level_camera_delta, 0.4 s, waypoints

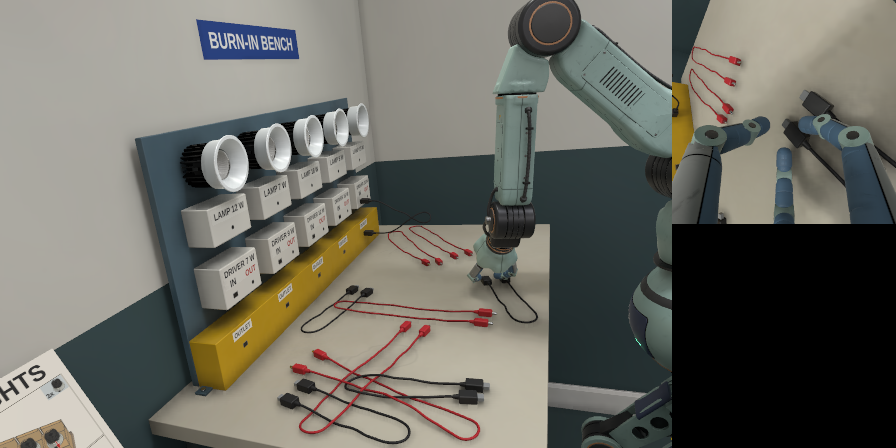R 302 462 1091, -1 69 72, -1 72 -69, 36, tips 0 -25 146, 23 13 147, -22 13 146. Base. Camera 1298, -3 27 96, 99 13 0

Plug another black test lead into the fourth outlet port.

R500516500500500500492t500504500i495497499m503498500
